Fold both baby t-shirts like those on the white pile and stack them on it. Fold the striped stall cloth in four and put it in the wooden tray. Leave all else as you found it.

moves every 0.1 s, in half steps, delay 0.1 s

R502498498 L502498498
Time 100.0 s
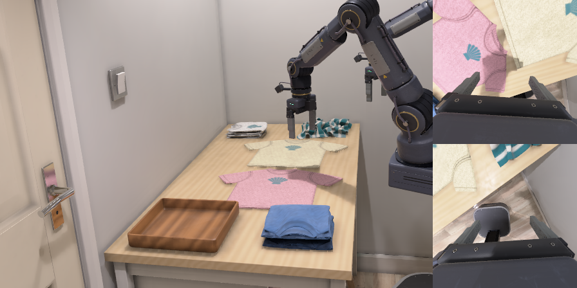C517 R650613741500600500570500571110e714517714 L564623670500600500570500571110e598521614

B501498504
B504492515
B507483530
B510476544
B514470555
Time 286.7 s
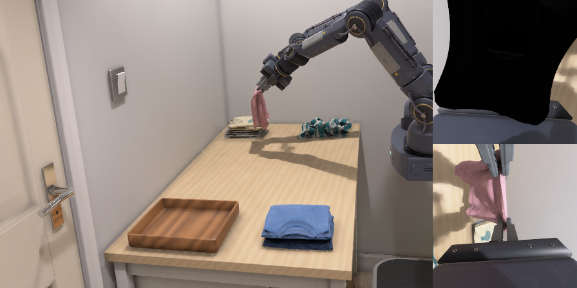C517 R536594760430571513429429504007e650524749 L534594735443561554571571495006e611527645

L502498498 B502491484
B502491483
B501491484
B501491484
B502491485
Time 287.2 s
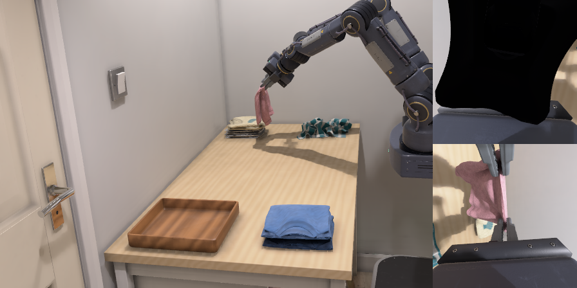C517 R542594774431571517430429509007e656524756 L539594750446561558570571491006e610527655

B502492486
B501494488
B501495491
B501496493
B500497495
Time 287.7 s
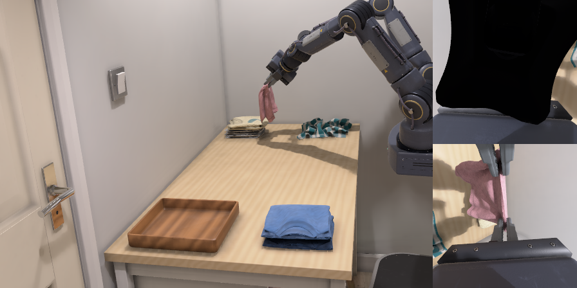C517 R548594785432570521430429512007e660524761 L544594761449561560570571487006e610527663

hold
hold
B500500499
B500499498
B501498496
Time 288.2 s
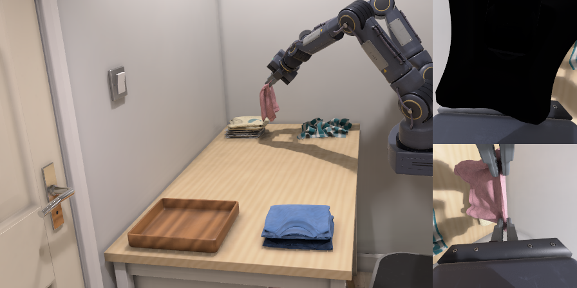C517 R549594787432570521430429513007e661524762 L545594763449561561570571487006e610527664

B501497495
B501497495
B500497494
B500496493
B501495493
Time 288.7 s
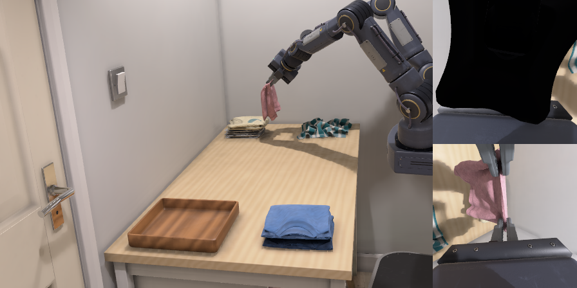C517 R551594791433571523431429514007e663524764 L546594767451561562569571485006e610527667

B501495492
B501496492
B501496492
B501495491
B501495491
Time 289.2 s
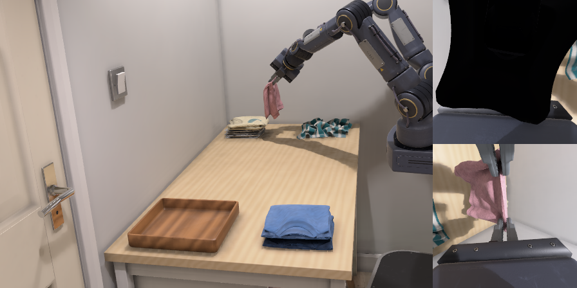C517 R555594798433570525431429516007e666524768 L550594774452561563569571483006e610527672

B501495492
B501495492
B500496492
B500496493
B501496494
